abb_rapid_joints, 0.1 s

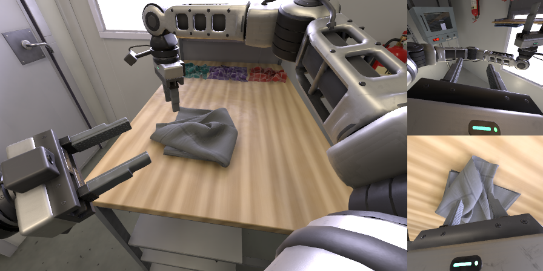R joints 110 34 -109 71 108 -89 -49, 544 -229 935, 0 0 -100, 99 -13 0, 57. L joints 52 43 -62 132 -70 15 124, 314 -63 1029, 2 -99 10, 96 5 29, 56. Torso joints 309. Base. Head -34 40. Camera 110 -48 1191, 63 -43 -64, -56 -83 0
T_ROB_R: MoveAbsJ [109.9,34.0,-108.8,70.7,107.7,-88.8,-48.7], vmax, fine, tool0;
T_ROB_R: g_MoveTo 57.3;
T_ROB_L: MoveAbsJ [52.4,42.8,-62.2,131.7,-69.5,15.0,124.2], vmax, fine, tool0;
T_ROB_L: g_MoveTo 55.9;
Set_torso [308.5];
Set_base [0.0,0.0,0.0];
Set_head [-34.4,40.1];

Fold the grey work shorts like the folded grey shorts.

T_ROB_R: MoveAbsJ [108.7,34.7,-109.3,71.2,107.1,-87.1,-39.0], vmax, fine, tool0;
T_ROB_R: g_MoveTo 60.3;
